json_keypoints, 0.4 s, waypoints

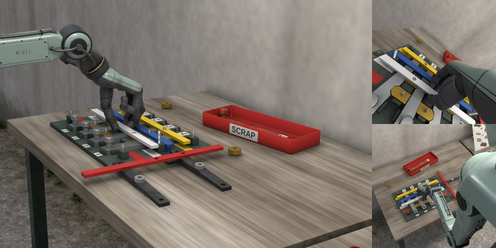R 545 -82 29, 2 -1 -100, 100 -8 2, 14, tips 20 39 148, 30 72 149, 8 72 149, -14 51 68. Base. Camera -262 -1365 501, 59 75 -30, 78 -62 1
{"arm": {"points": [542.1, -81.4, 149.2, 527.8, -80.8, 28.9, 561.8, -83.7, 29.7], "thumb": [19.8, 39.0, 148.3], "index": [29.9, 72.4, 149.3], "middle": [7.9, 72.0, 149.4], "ring": [-14.3, 51.4, 67.7]}, "base": [0.0, 0.0, 0.000]}

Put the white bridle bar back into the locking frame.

{"arm": {"points": [542.1, -81.4, 149.2, 526.7, -80.7, 28.8, 563.0, -83.8, 29.6], "thumb": [19.8, 37.7, 148.4], "index": [30.2, 73.5, 149.3], "middle": [8.0, 73.2, 149.6], "ring": [-14.3, 51.4, 67.6]}, "base": [-0.1, 0.0, 0.000]}
